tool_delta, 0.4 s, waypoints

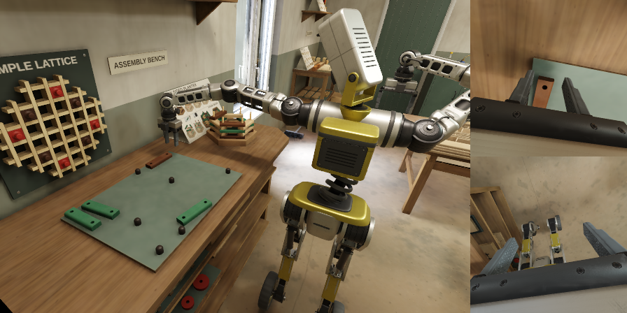R 713 337 1081, 0 100 0, 89 0 -47, 110. L -293 555 1105, 0 100 1, 88 0 -48, 48. Base. Camera 632, 2 49 87, 100 -3 0

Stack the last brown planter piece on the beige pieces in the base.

R500500500 L500500500500500500500 B488500499
